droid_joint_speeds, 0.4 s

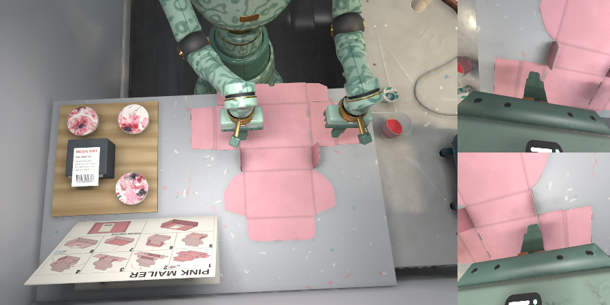R joints 36 -10 -18 93 65 -155 94, 503 -86 107, 17 2 -98, -14 -99 -5, 0. L joints 42 5 -15 87 76 -147 68, 543 180 107, 14 -7 -99, -16 -99 5, 0. Torso joints 379. Base. Camera 799 -168 1086, -25 3 -97, 18 98 -1

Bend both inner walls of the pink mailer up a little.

[0.00, 0.00, 0.00, 0.00, 0.00, 0.00, 0.00, 1.00, 0.00, 0.00, 0.00, 0.00, 0.00, 0.00, 0.00, 1.00, 0.000, -0.055, 0.052, 0.000]
